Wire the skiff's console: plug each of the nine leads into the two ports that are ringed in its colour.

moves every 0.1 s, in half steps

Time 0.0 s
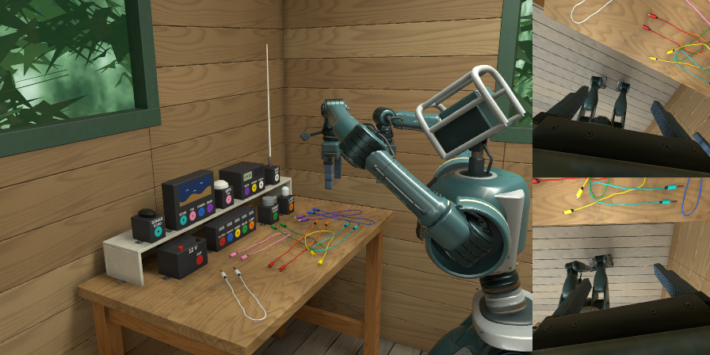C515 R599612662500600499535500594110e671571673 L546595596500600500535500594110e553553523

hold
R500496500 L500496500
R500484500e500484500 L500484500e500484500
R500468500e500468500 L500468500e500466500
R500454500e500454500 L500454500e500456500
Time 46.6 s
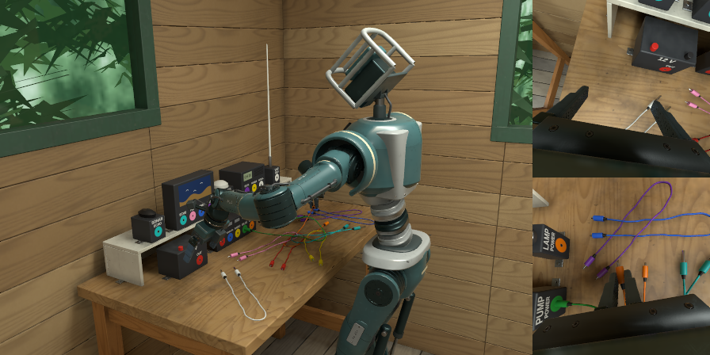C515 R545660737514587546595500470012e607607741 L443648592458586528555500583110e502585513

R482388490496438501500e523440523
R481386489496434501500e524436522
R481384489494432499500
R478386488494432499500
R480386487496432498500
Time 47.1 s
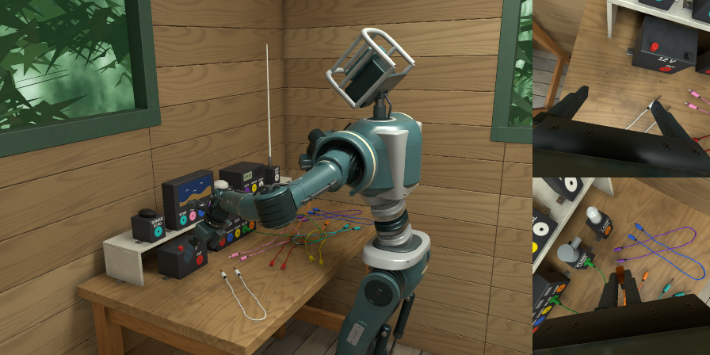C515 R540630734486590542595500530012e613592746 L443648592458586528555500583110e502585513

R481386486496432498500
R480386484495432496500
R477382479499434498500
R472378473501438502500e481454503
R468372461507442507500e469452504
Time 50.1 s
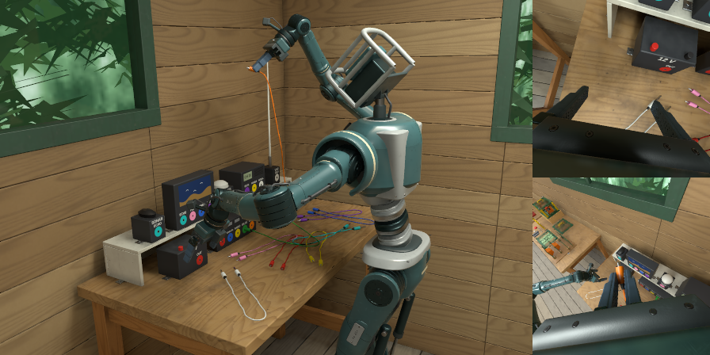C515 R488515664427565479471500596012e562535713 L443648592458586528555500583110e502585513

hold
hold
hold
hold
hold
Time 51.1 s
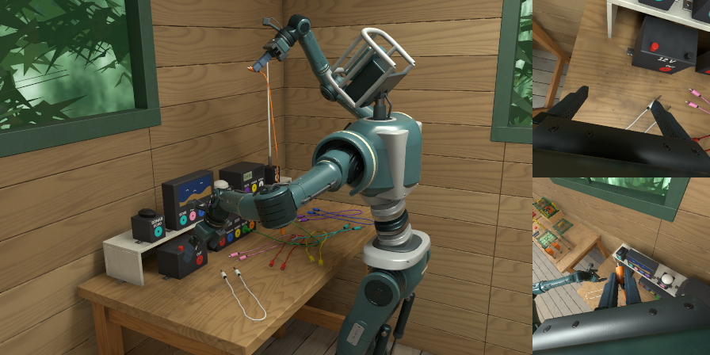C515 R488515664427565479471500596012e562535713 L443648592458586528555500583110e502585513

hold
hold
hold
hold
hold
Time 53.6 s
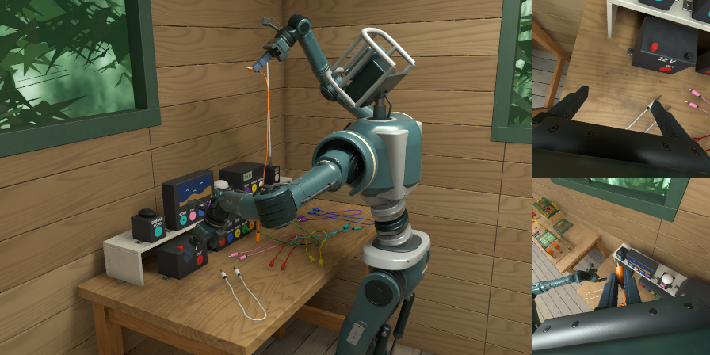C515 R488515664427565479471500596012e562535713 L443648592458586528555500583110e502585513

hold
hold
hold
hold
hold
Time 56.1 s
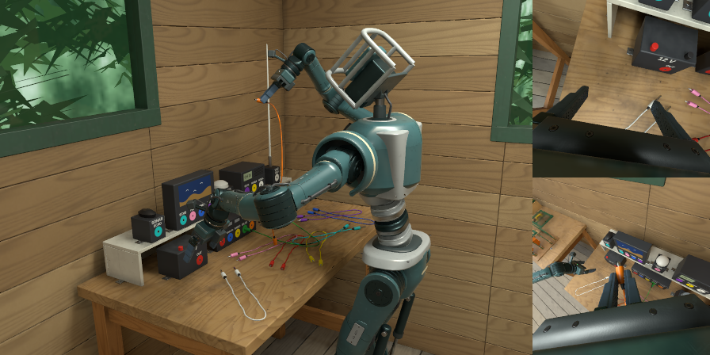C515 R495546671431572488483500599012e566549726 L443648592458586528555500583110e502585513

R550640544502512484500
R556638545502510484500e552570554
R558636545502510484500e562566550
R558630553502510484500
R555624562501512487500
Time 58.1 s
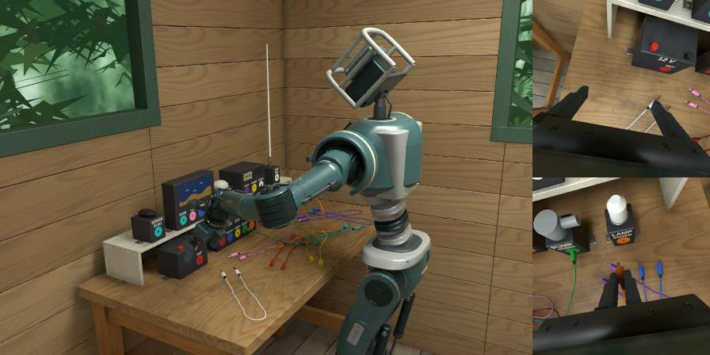C515 R539659761457586525551500586012e637588742 L443648592458586528555500583110e502585513

R450576545500510500500e433542511
R455566530500506500500e443542504
R467554519e455534501
R479538509
R488520503
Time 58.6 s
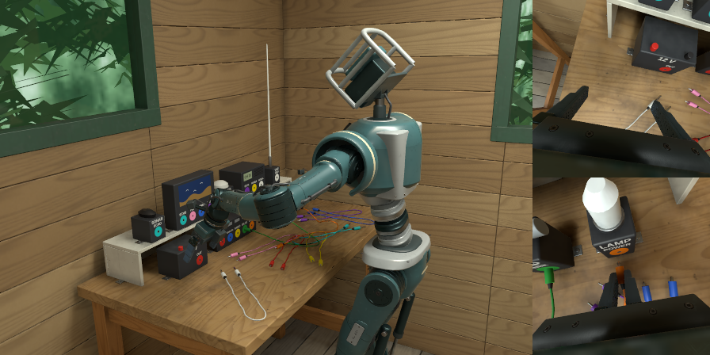C515 R531674767458587527554500584012e624598743 L443648592458586528555500583110e502585513

R496508501
hold
hold
hold
hold
R499498506
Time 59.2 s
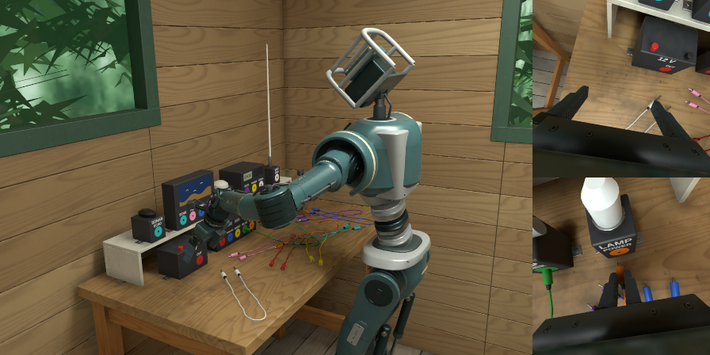C515 R531674767458587527554500584012e623598743 L443648592458586528555500583110e502585513

R496498512
R492498513
R487498513
R481498515
R475498516
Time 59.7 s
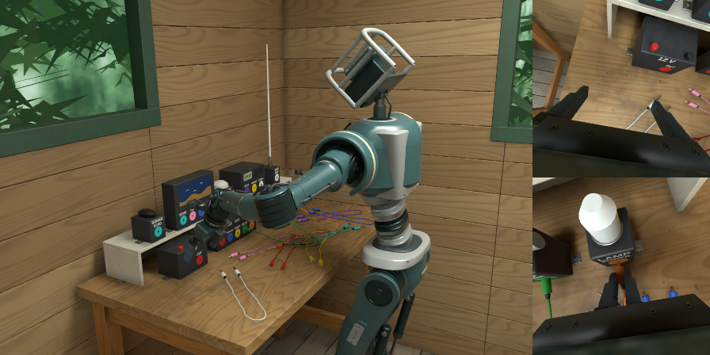C515 R527674771458587527554500584012e621599744 L443647592458586528555500583110e502585513

R472496516
R470494517
R470494517
R475494514
hold
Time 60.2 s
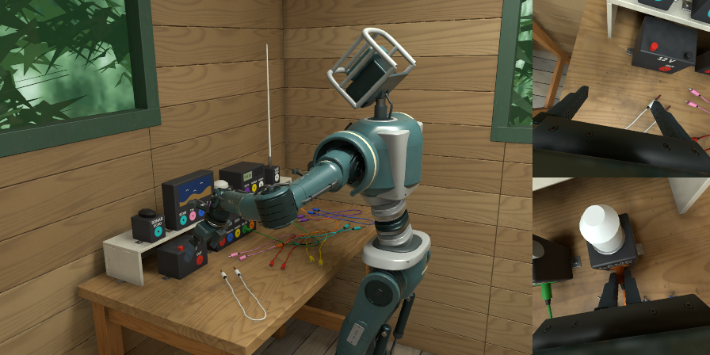C515 R526674772460588526554500584012e617600743 L444647592458586528555500583110e502585513

hold
R484496508
R491496504
R494498502
R497498499502498503515
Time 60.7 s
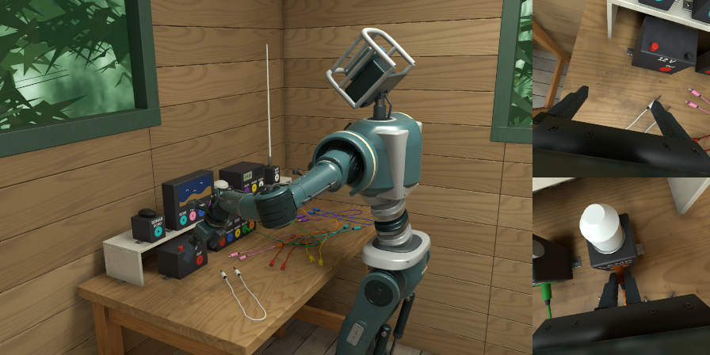C515 R526674772459587527554500584012e618600744 L443647592458586528555500583110e502585513

R497498499
R500500500501500502500
R503502501
R503500501
R507494496
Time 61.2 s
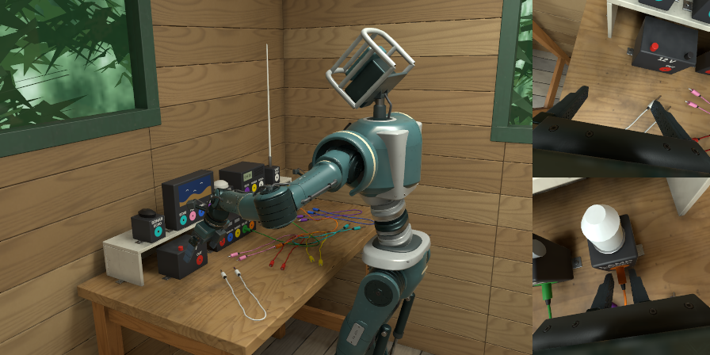C515 R526674772458587527554500584027e619600743 L443647592458586528555500583110e502585513

R513486491
R528470481500498500500
R541454471
R545442456500492500500
R541440442500486500500
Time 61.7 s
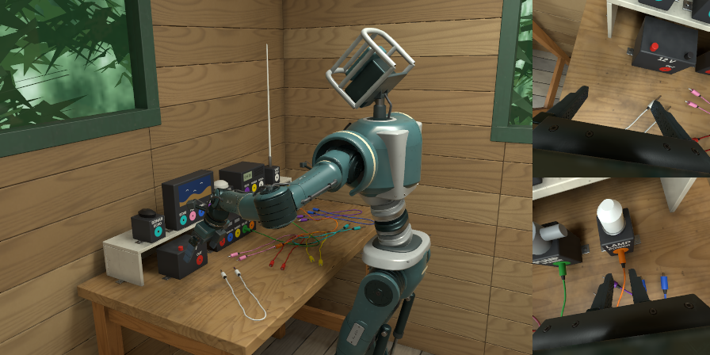C515 R535663764457586526550500586027e629594744 L443647592458586528555500583110e502585513

R519450423500476500500
R494466403499466498500
R469486387499458498500
R453500378500454500500e464514507
R444506371498450501500
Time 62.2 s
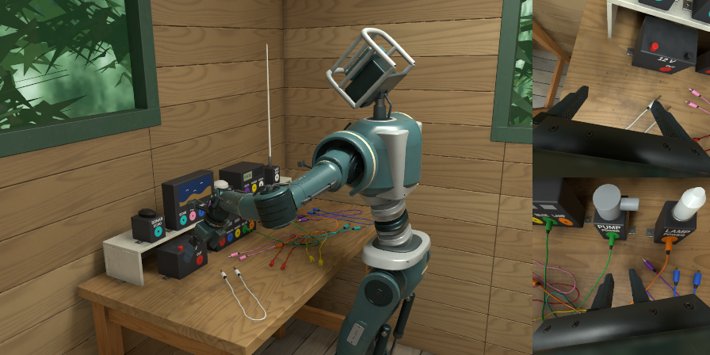C515 R530658736451586510518499598027e631592744 L443647592458586528555500583110e502585513

R446504373498450501500
R447504372499452498500
R447504372500452500500
R447506372500450500500
R450506373500450500500e410528490
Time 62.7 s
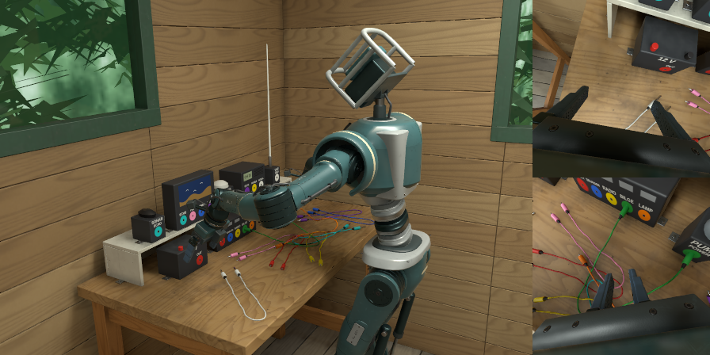C515 R516659703452587487474500597027e612600744 L443647592458586528555500583110e502585513

R452508376500450500500e405524483
R455512384500452500500e409522478
R464524404500456500500
R473532429498462501500
R485532459498472501500
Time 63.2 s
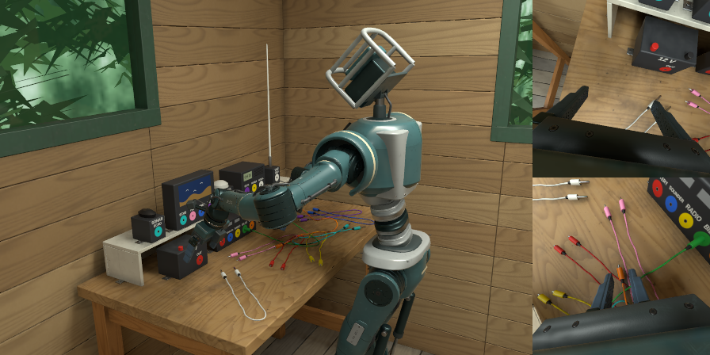C515 R506664678460587470439500579027e591606738 L443648592458586528555500583110e502585513

R493528483500484500500
R498516497500492500500
hold
hold
hold
R502508499501502497494
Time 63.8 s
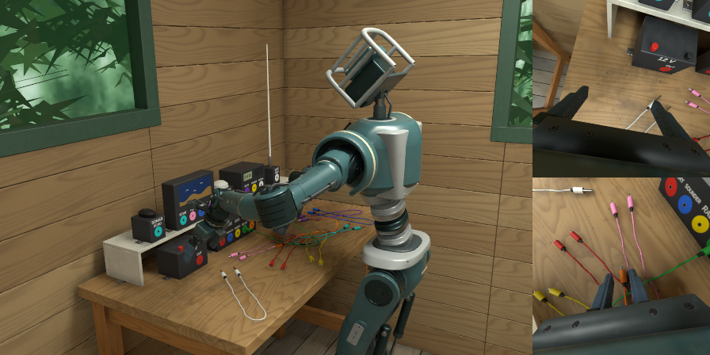C515 R506667677462587467434500576027e589608737 L443648592458586528555500583110e502585513

R502518499502504496500
R500534500504504495500
R501546502504506495500
R501548502504506495500
R501542502
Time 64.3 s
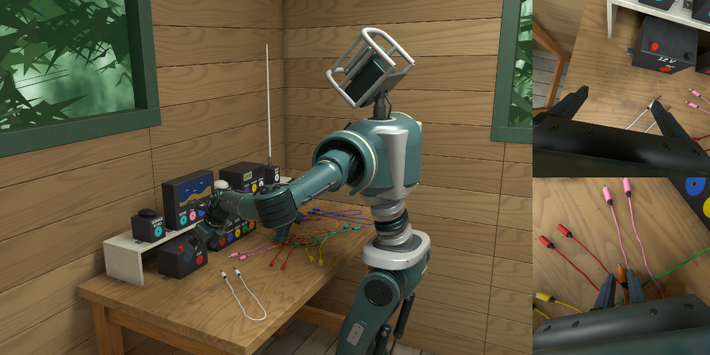C515 R506676677464589471438500578021e587612734 L443648592458586528555500583110e502585513

R500530500502502499500
R500520500502500499479
hold
hold
R501508502
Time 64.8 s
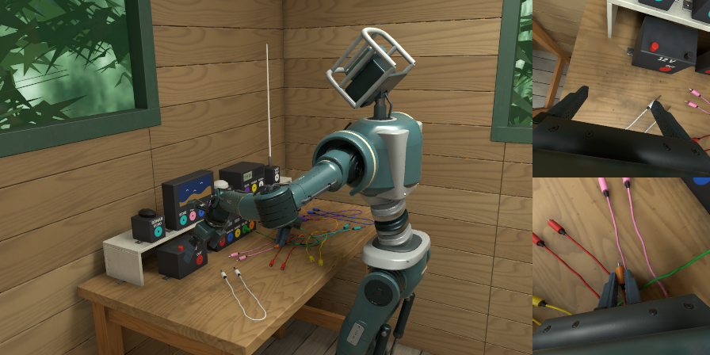C515 R506680677465589472438500578013e587613733 L443647592458586528555500583110e502585513

hold
R501500502
R501488502500502500500
R499464503500510500500
R495442508500518500500
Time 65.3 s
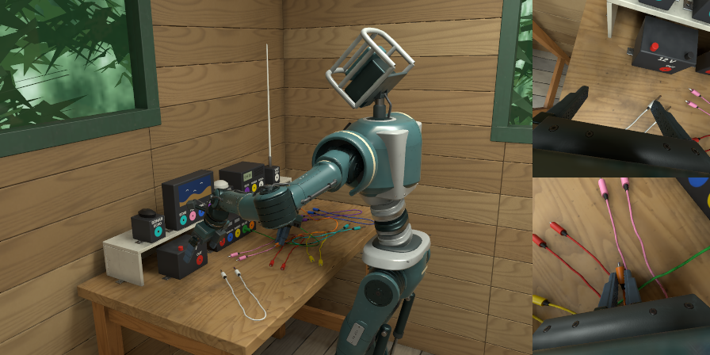C515 R506677677464589473440500580012e587612734 L443648592458586528555500583110e502585513

R489438524498534501500e504478514
R483448540498548501500
R475466557499558503500
R471480569499562503500
R471490576499566503500
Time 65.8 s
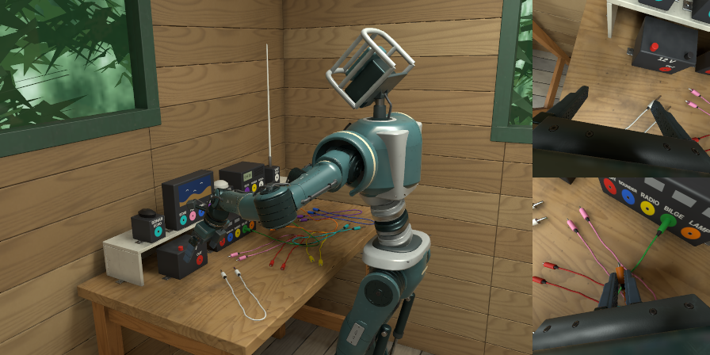C515 R501665688455589490479500598012e589610736 L443647592458586528555500583110e502585513

R469492577501568504500
R467498574501568504500
R465504566501566504500
R462514556502558503500e466514477
R463526546501550502500e462514475
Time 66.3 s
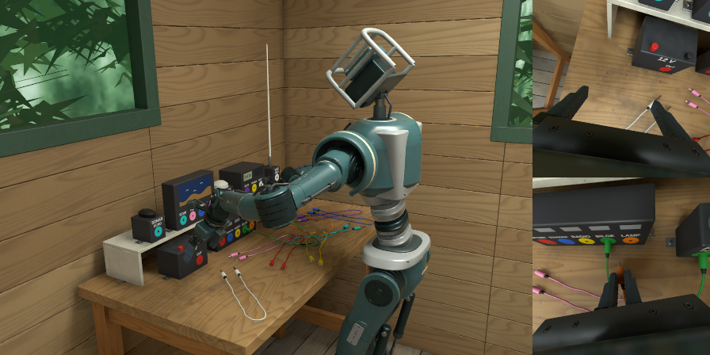C515 R492666706454587518536500593012e584613732 L443647592458586528555500583110e502585513

R469536532501536502500e469516475
R477540520501522502500
R487532509501510502500
R492520505500504500500
hold
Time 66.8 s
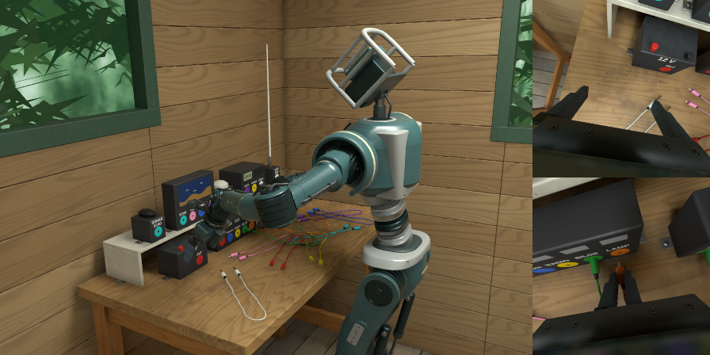C515 R487674712458587527554500584012e579617727 L443647592458586528555500583110e502585513

R500502500500500500500
hold
hold
R500500507
R499498513
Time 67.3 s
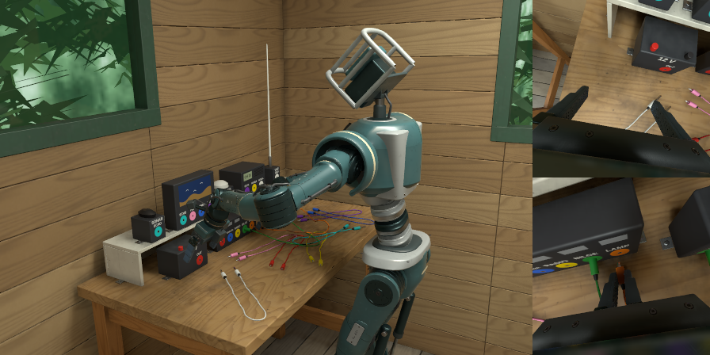C515 R487674712458587527554500584012e579617727 L443648592458586528555500583110e502585513

R493498514
R489498512
R484498513
R483498514
R488498508
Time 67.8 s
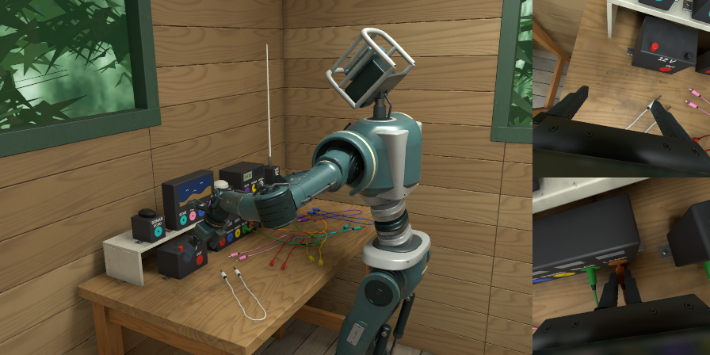C515 R484674715458587527554500584012e578616727 L443647592458586528555500583110e502585513

R493498504
hold
hold
R489500509501500502500
R483500514
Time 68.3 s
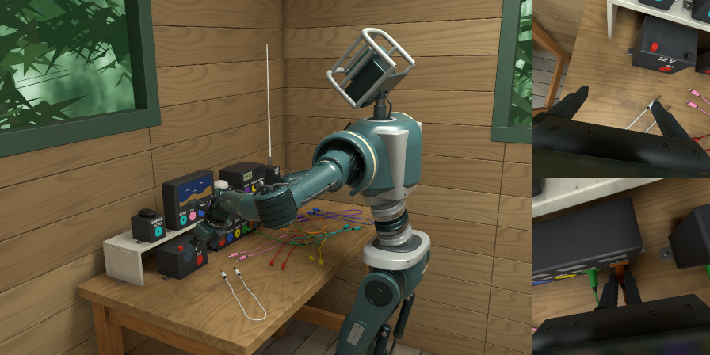C515 R483673716458587526553500585012e577616726 L443647592458586528555500583110e502585513

R479498516
R477496520
R480496518
hold
hold
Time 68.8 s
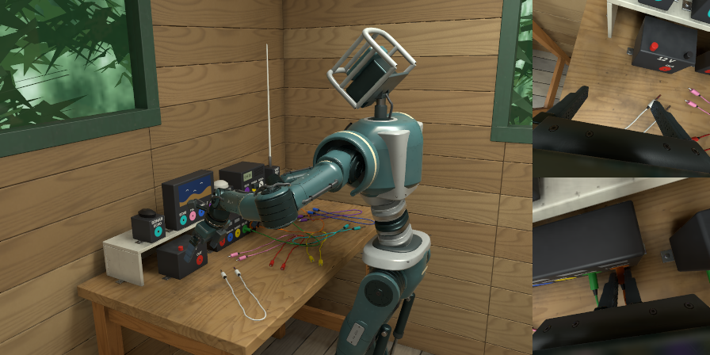C515 R482674716460588525553500585012e575616726 L444647592458586528555500583110e502585513

R489496512
R493498507
R498498504
R499500503502500503514
hold
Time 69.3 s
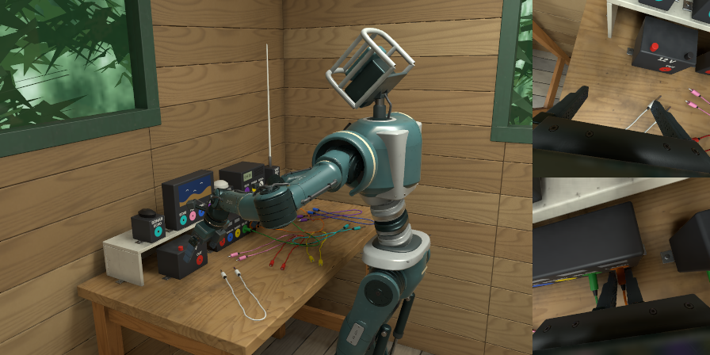C515 R482673717458587526553500585020e576616726 L443647592458586528555500583110e502585513

R500500500
hold
R503500498
R507496496
R513488491
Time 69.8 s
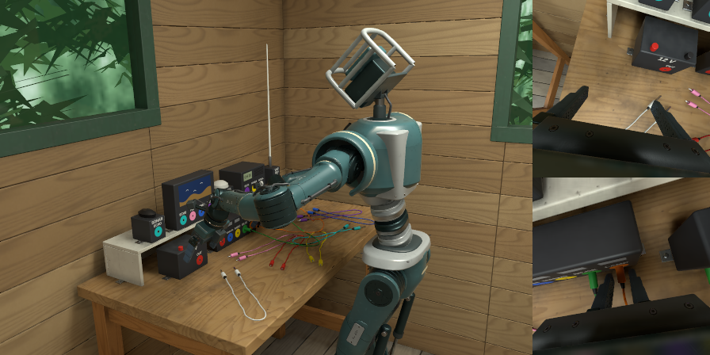C515 R483673716458587526553500585026e577616726 L443648592458586528555500583110e502585513

R525472484501496502500e516488518
R537456473500488500500
R550442463500474500500
R557436448500460500500
R562440433500448500500
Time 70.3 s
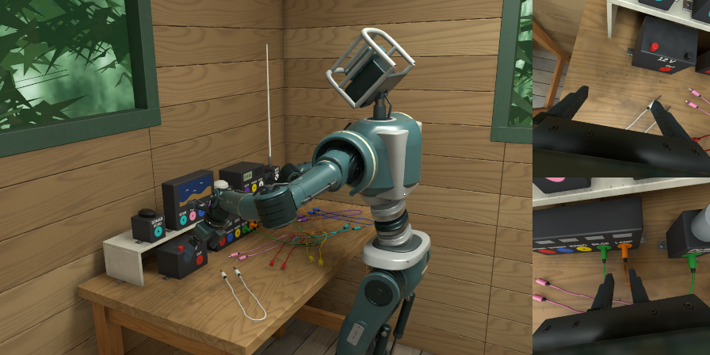C515 R495660706452586517533500594026e585612733 L443648592458586528555500583110e502585513

R563448418500438500500
R565464405500434500500e534474523
R566476392499434498500
R567480387499434498500
R567482387500432500500
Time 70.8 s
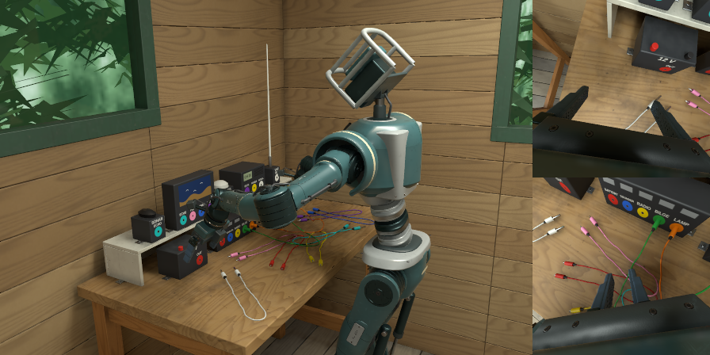C515 R512651680451586488476500597026e594607739 L443648592458586528555500583110e502585513

R568482389500432500500
R569482390499434498500
R569482390499434498500e470492494
R570484392500434500500e459494489
R569490397500434500500
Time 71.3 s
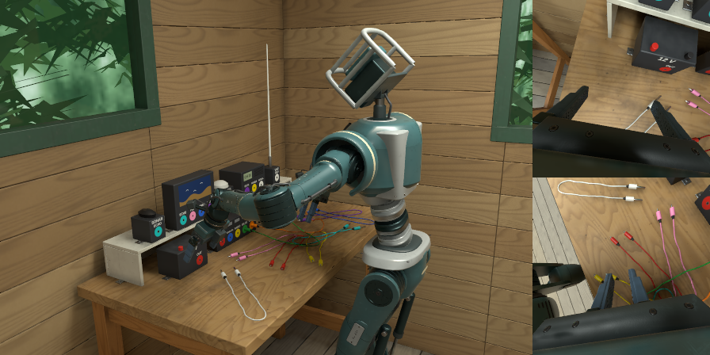C515 R530647652466587463426499567026e588605738 L443648592458586528555500583110e502585513

R564502408499434498500
R549528429499434498500
R535556451500436500500
R521576474500442500500
R512582490500450500500
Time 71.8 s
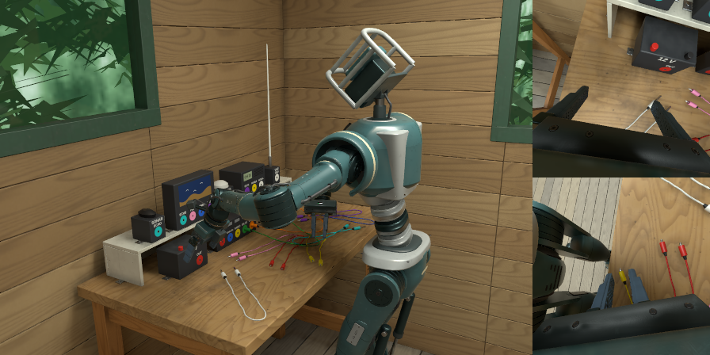C515 R541659638491587451401500517026e580609733 L443647592458586528555500583110e502585513

R506564498500464500500
R503542501500476500500
R501518502
R500506500
R500500500
hold
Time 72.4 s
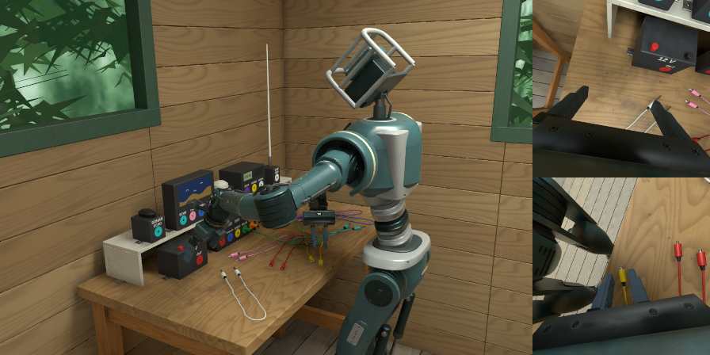C515 R541667638499587450400500502026e579611731 L443647592458586528555500583110e502585513

R498500501500498500500
R492506510500494500500
R483514521500488500500
R474528534500480500500
R469540540500476500500
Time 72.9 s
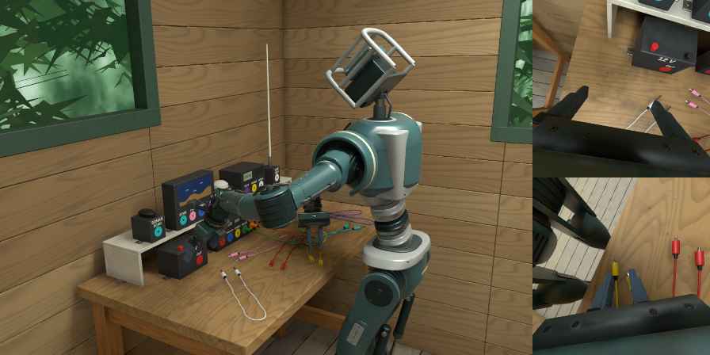C515 R537671643504587450400500492026e579610731 L443647592458586528555500583110e502585513

R475550531500480500500
R487550516500488500500
R496540505
R497524502500500500473e498504497
R498512501
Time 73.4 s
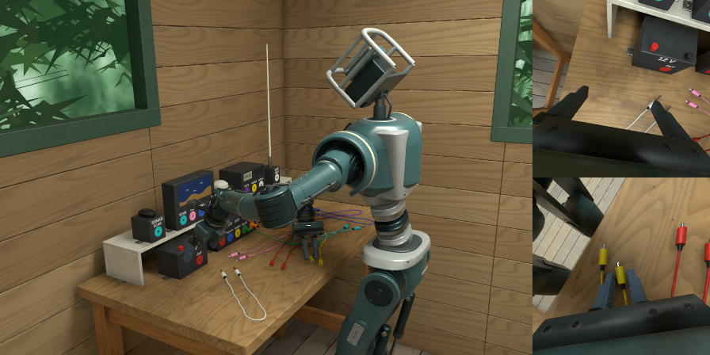C515 R534680646508586450401500484019e578613729 L443647592458586528555500583110e502585513

hold
hold
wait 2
R504504499
R504496499
R504484499
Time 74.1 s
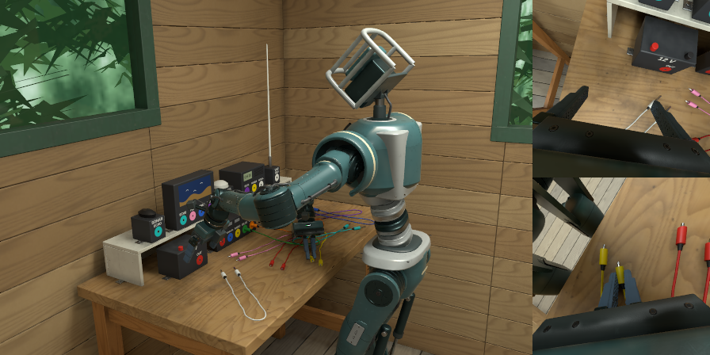C515 R535680646508587451401500484012e577612729 L443648592458586528555500583110e502585513

R500458500500504500500
R496432501498508501500
R493404500497518499500
R490382499494528499500
R484364498493540500500e514444532
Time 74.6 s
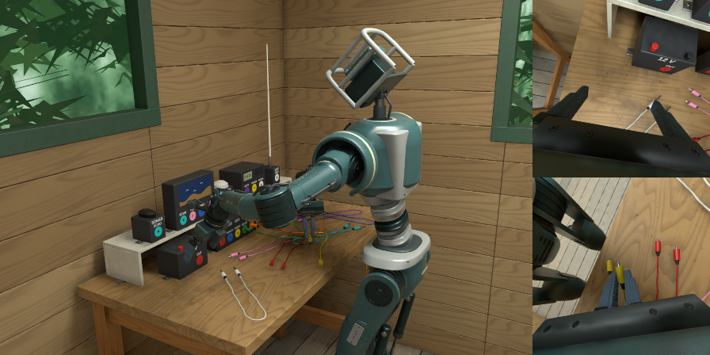C515 R533657646500585448400500500012e579605734 L443647592458586528555500583110e502585513

R483354499491548501500e511436528
R480350499491550501500
R481350500491552501500
R479348501491552504500
R479350501491552504500
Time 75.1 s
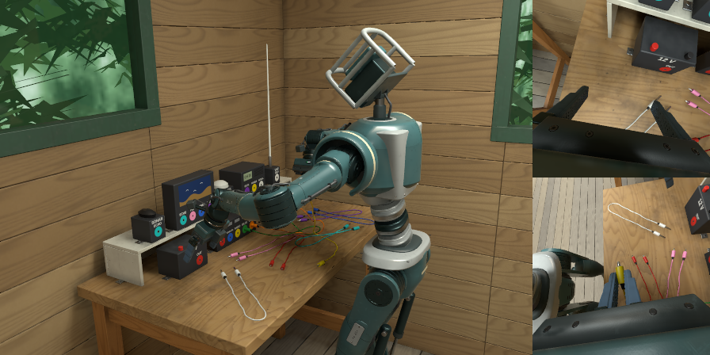C515 R528618647473581448411499545012e580588740 L443648592458586528555500583110e502585513

R478348503491550504500e488412503 Le500500500
R481348503490544507500e491404497
R482348505490538507500
R483348507489534509500
R483346507489530509500
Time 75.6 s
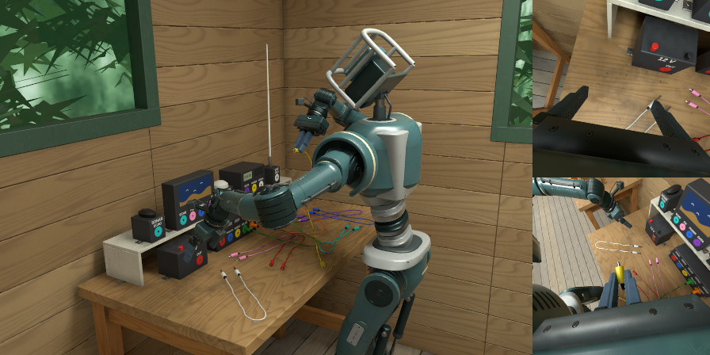C515 R523578648450574455433500574012e578565739 L443647592458586528555500583110e502585513

R484348508490528511500
R484348508492526510500
R484350508493526512500e506412470
R484348508493526512500e510412465
R484350508492526513500e510418460
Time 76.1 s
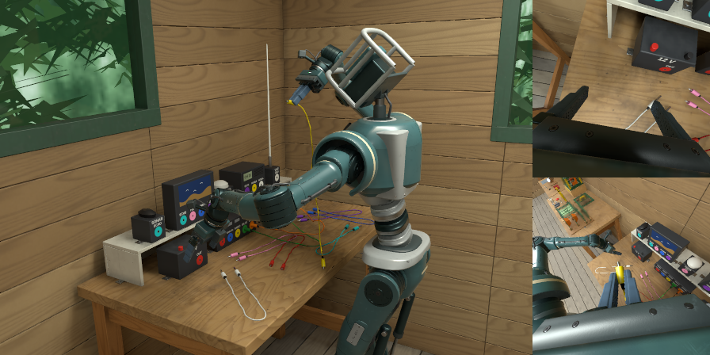C515 R519538650434566464452500588012e579542731 L443647592458586528555500583110e502585513

R487364509493524512500e509428458
R488382508495522510500
R492416505498516508500
R493450504499510506500
R495476503
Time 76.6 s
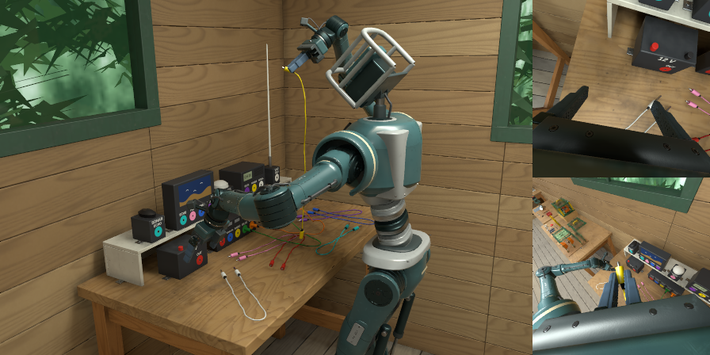C515 R516515652425560473466500594012e581528722 L443648592458586528555500583110e502585513

hold
R500500500
hold
hold
hold
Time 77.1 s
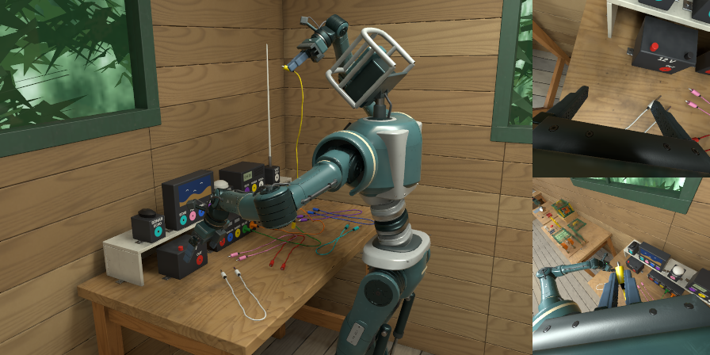C515 R516514652425560473466500594012e581528722 L443648592458586528555500583110e502585513

hold
hold
hold
hold
hold
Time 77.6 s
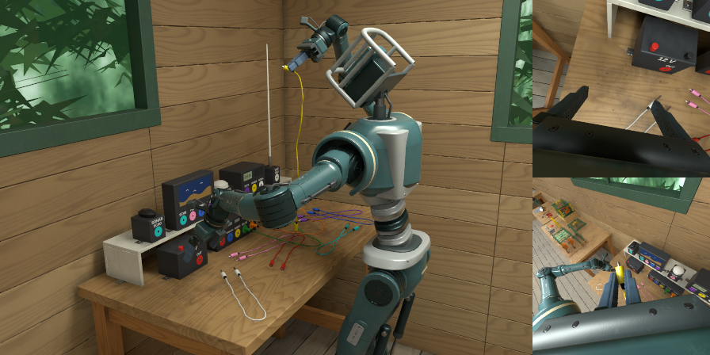C515 R516514652425560473466500594012e581528722 L443648592458586528555500583110e502585513

hold
hold
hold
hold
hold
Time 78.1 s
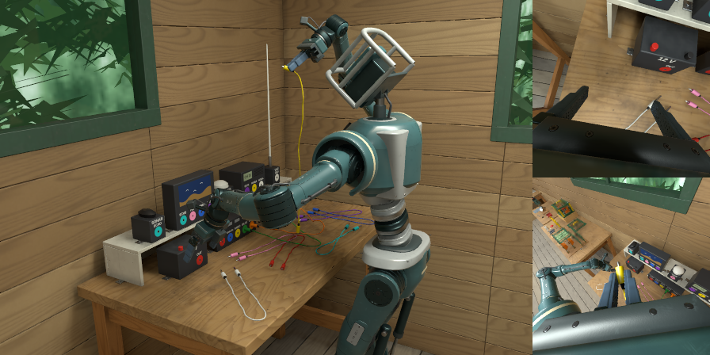C515 R516514652425560473466500594012e581528722 L443648592458586528555500583110e502585513

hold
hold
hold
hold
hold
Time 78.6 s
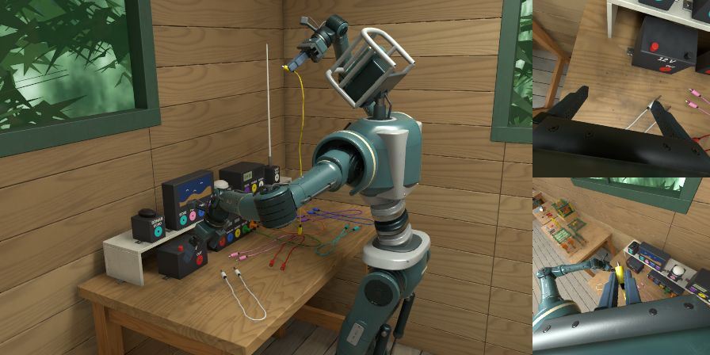C515 R516514652425560473466500594012e581528722 L443648592458586528555500583110e502585513

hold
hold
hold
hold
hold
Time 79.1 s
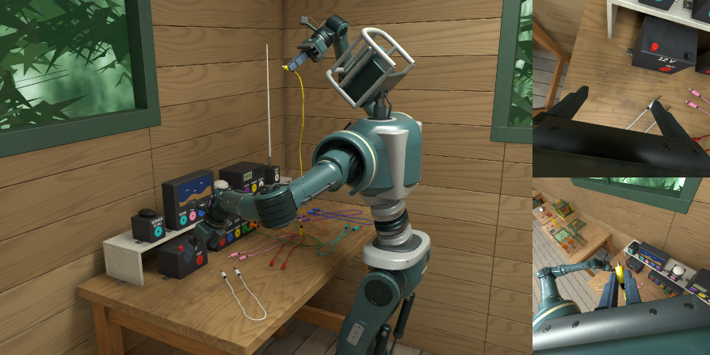C515 R516514652425560473466500594012e581528722 L443648592458586528555500583110e502585513

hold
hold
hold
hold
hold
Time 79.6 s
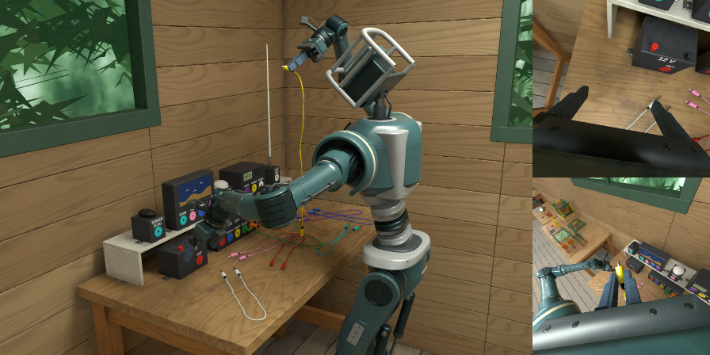C515 R516514652425560473466500594012e581528722 L443648592458586528555500583110e502585513

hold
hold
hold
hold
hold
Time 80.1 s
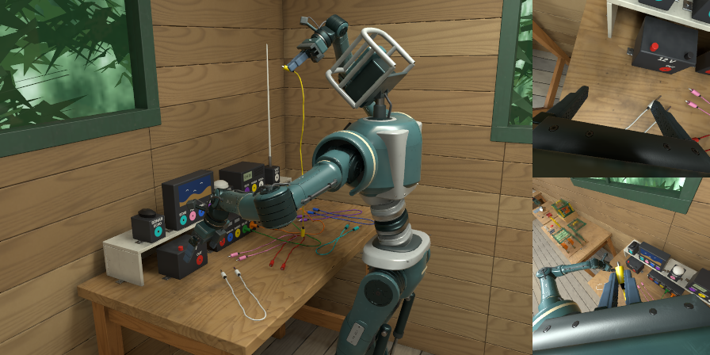C515 R516514652425560473466500594012e581528722 L443648592458586528555500583110e502585513

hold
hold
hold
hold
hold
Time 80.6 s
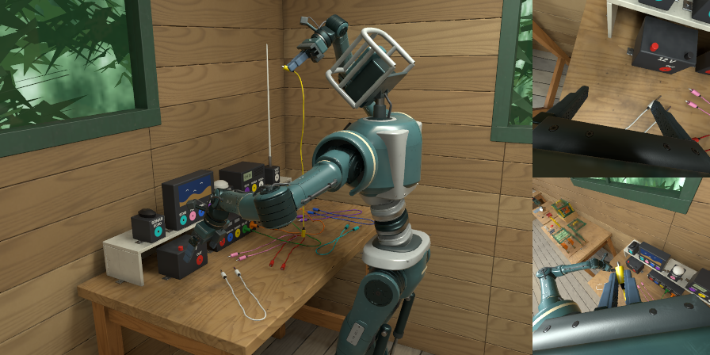C515 R516514652425560473466500594012e581528722 L443648592458586528555500583110e502585513

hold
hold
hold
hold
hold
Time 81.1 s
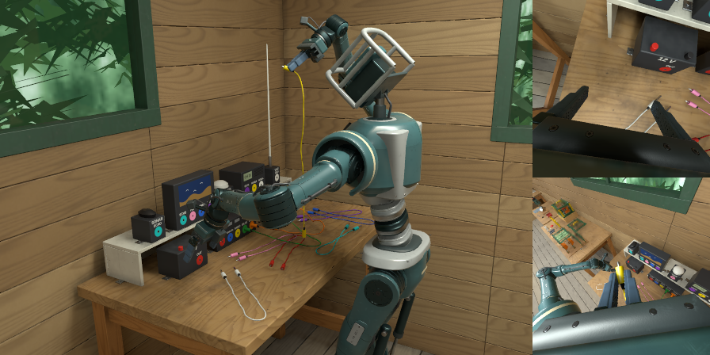C515 R516514652425560473466500594012e581528722 L443648592458586528555500583110e502585513

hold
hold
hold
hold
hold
